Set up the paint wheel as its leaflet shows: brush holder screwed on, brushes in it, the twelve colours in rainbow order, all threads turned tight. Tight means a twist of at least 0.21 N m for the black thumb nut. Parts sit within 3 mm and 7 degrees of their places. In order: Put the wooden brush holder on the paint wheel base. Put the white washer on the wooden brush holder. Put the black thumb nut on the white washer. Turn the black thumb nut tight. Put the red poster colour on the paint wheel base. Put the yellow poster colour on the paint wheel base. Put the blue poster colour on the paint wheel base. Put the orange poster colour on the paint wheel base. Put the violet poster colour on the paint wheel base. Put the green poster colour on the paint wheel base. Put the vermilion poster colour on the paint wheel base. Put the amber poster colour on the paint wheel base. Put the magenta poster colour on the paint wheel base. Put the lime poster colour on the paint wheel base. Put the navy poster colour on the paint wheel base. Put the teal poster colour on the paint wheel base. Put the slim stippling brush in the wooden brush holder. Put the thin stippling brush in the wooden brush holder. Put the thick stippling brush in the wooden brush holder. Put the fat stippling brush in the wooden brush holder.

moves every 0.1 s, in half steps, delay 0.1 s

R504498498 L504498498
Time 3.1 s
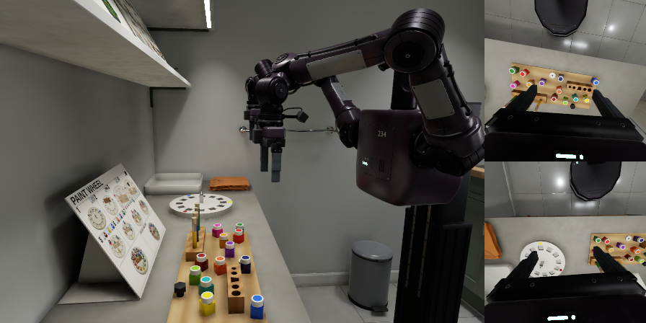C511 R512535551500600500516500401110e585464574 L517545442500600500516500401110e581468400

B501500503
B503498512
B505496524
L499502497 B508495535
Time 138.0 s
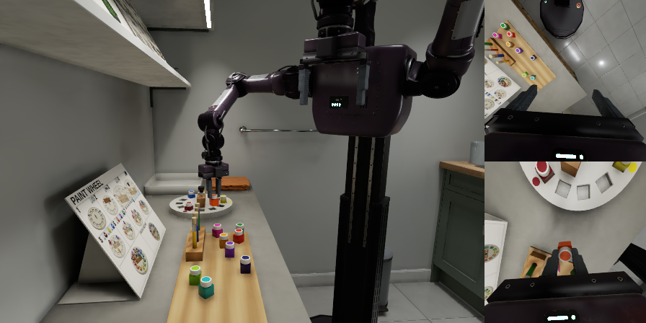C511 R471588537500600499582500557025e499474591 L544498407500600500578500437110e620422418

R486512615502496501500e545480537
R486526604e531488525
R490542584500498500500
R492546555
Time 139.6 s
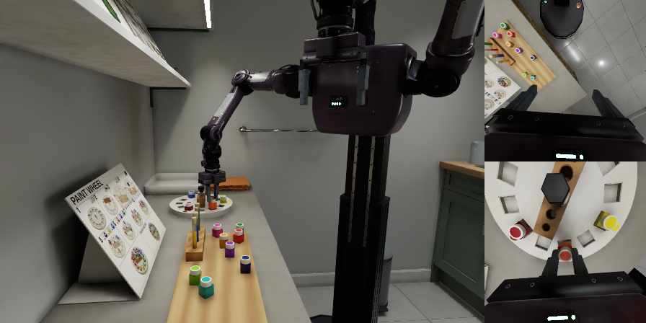C511 R467603563500600500582500558025e502473594 L544498407500600500578500437110e620422418

R502508501
R504510501
R504510501
R502508501
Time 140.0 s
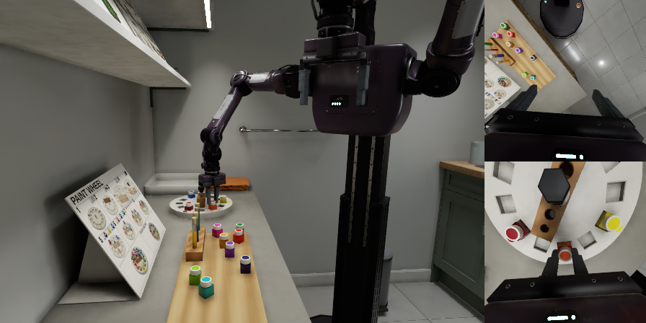C511 R467605563500600500582500558025e500474592 L544498407500600500578500437110e620422418

R502504501
hold
hold
hold
R502500501500500500515
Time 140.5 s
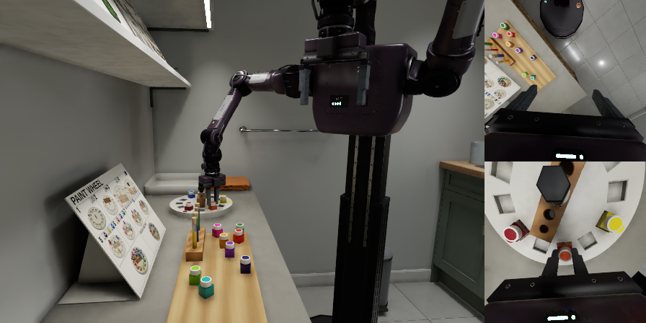C511 R467606563500600500581500558025e500474592 L544498407500600500578500437110e620422418

hold
hold
hold
hold
R503498499
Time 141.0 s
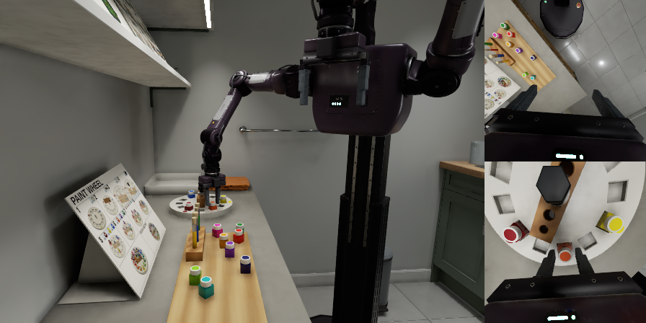C511 R467606563500600500582500558040e500474592 L544498407500600500578500437110e620422418

R504486498
R504462498
R508448481500504500500
R518450444500508500500
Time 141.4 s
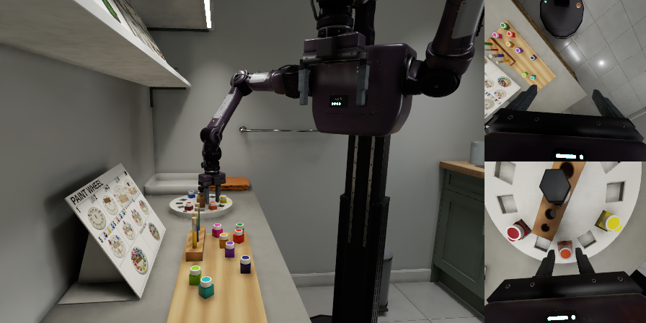C511 R468601563500600500582500557040e503472595 L544498407500600500578500437110e620422418

R524464410500514500500
R526484392500518500500
R526496388500522500500
R528502389500522500500
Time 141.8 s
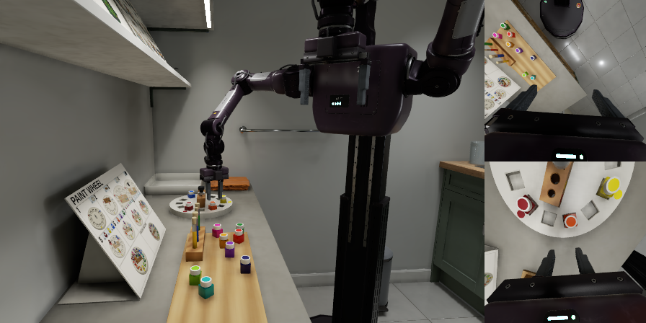C511 R472595543500600500588500548040e498475590 L544498407500600500578500437110e620422418

R531504391500522500500
R530504390500524500500
R530504390500524500500
R530504390500522500500
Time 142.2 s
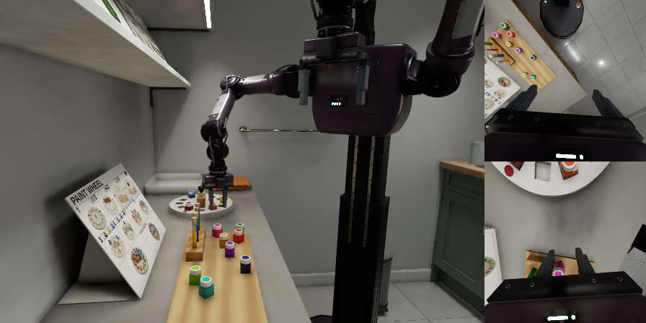C511 R478596518500600500595500531040e486482574 L544498407500600500578500437110e620422418

R529504387500522500500
R528506389500524500500
R530506390500524500500e473528393
R530504393500522500500e480522389
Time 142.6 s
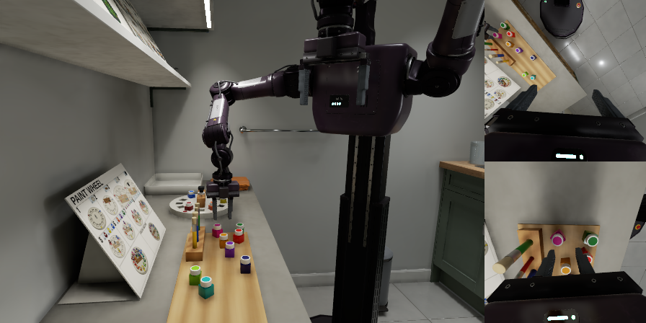C511 R484598493500600500599500514040e479489553 L544499407500600500578500437110e620422418

R527502398500520500500
R524506410500518500500
R519510431500514500500
R514516457499508502500
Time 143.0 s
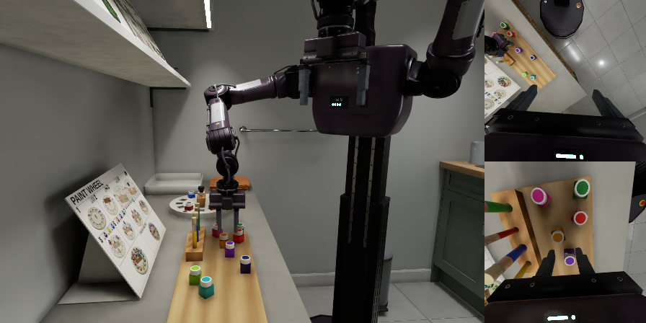C511 R489599471500600500600500499040e478494533 L544498407500600500578500437110e620422418

R508516477499504502500
hold
R503500499
hold
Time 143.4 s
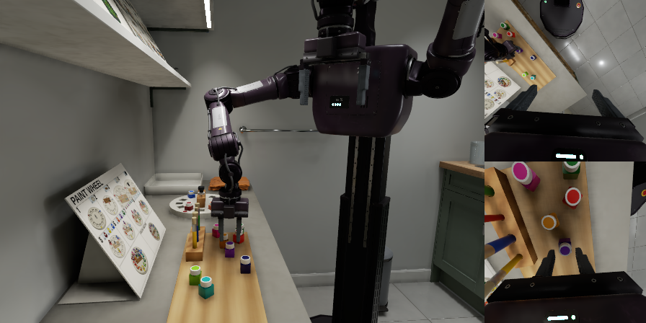C511 R490602467500600500600500496040e478496530 L544498407500600500578500437110e620422418

hold
R502510501
R502520501498500499500
R503522502
